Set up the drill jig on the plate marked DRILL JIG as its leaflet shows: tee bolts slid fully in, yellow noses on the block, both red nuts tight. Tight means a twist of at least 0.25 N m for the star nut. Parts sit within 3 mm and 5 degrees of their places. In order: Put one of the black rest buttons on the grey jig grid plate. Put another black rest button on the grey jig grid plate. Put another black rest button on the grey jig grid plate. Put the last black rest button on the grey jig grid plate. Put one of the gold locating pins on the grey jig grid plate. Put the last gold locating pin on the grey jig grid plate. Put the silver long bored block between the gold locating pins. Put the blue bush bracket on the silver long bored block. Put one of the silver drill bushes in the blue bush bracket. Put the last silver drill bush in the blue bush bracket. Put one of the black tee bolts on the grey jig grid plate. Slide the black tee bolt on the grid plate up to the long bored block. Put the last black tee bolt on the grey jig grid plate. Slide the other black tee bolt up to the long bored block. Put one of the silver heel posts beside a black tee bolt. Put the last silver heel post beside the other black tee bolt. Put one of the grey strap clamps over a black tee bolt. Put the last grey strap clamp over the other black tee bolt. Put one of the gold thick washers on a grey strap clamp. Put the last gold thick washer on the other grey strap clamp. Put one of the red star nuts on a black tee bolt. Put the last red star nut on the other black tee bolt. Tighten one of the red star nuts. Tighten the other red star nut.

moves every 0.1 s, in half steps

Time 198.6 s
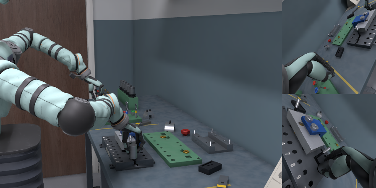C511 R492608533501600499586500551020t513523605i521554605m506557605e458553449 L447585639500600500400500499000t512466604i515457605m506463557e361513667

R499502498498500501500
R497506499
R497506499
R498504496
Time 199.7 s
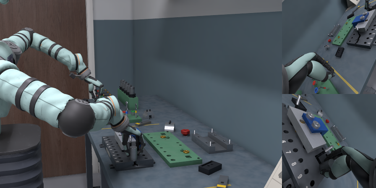C511 R492610533501600498586500551023t513521605i521556605m506558605e458554449 L447585639500600500400500499000t512466604i515457605m506463557e361513667

Rt500499500i500501500m500501500
Rt500498500i500502500m500502500
Rt500497500i500503500m500503500
Rt500493500i500508500m500507500
Rt500495500i499506500m500505500
Rm500502500
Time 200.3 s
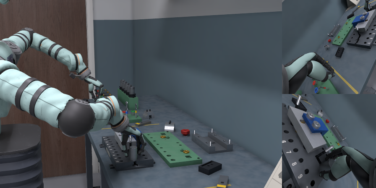C511 R492610534501600498586500551035t513516605i521562606m506564606e458554449 L447585639500600500400500499000t512466604i515457605m506463557e361513667

Rt500501500i499500500m500498500
R499482498t500498500i500503500m500501500
R499458498
R499430498
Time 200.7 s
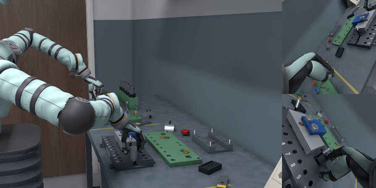C511 R492606533501600498586500551038t513514605i520565606m506565606e459552449 L447585639500600500400500499000t512466604i515457605m506463557e361513667

R496406497500502500500
R502406478500504500500
R513424451500506500500
R523450423501506502500
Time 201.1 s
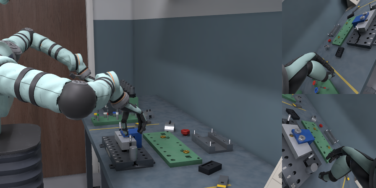C511 R493588529501600498588500548040t513513605i520566605m506566606e460541444 L447585639500600500400500500000t512466604i515457605m506463557e361513667

R528478402501506502500
R529494395500508500500
R531498394500508500500
R531498394500506500500
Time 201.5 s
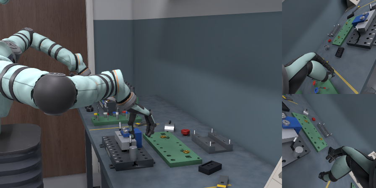C511 R500585506500600499590500543040t513513605i520566605m506566606e450534428 L447585639500600500400500499000t512466604i515457605m506463557e361513667

R530498397500506500500
R531498394500508500500
R531498394500508500500
R529496395500508500500
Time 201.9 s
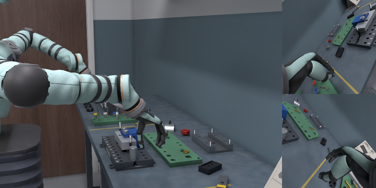C511 R507585483500600499592500539040t513513605i520566605m506566606e439527418 L447585639500600500400500499000t512466604i515457605m506463557e361513667

R529496395500508500500
R530498397500508500500
R530498397500508500500
R531496394500508500500
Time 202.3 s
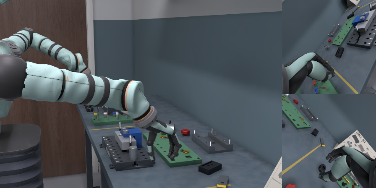C511 R514585460500600500594500533040t513513605i520566605m506566606e432523413 L447585639500600500400500499000t512466604i515457605m506463557e361513667

R530496397499508498500
R528510402499506498500e500500500
R525528410500506500500
R517552437500506500500
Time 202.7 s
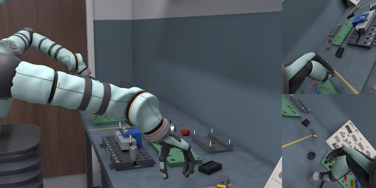C511 R520589438500600501596500528040t513513605i520566605m506566606e431523413 L447585639500600500400500499000t512466604i515457605m506463557e361513667

R506580472499504498500 Li500502499
R500578496
R496558502
R496534502
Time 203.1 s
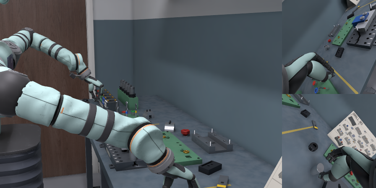C511 R522605434500600501596500527040t513513605i520566605m506566606e433532414 L448585639500600500400500499000t512466604i515457605m506463557e361513667

R496512502
hold
hold
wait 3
R499496503
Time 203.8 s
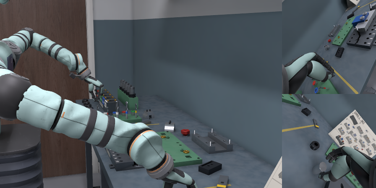C511 R521607434500600500596500527040t513513605i520566605m506566606e433533414 L447585639500600500400500499000t512466604i515457605m506463557e361513667

hold
hold
R498498501
R498512501500502500500
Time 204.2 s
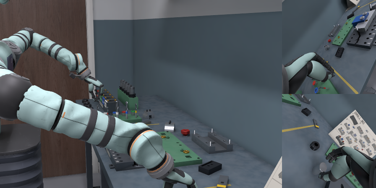C511 R522607435500600500596500526040t513513605i520566605m506566606e434533414 L447585639500600500400500499000t512466604i515457605m506463557e361513667

R499528503
R501534502
R500532500
R497524499
